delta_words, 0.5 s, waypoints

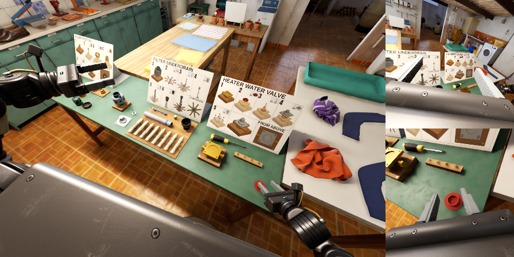R 315 635 192, -9 62 78, 99 0 11, 46. L -277 257 427, 85 7 52, 53 -5 -85, 110. Base. Camera 702, 0 79 62, 100 0 0

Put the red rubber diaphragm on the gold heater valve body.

R down 45 away 11 tipaway 0 L right 0 B500500500
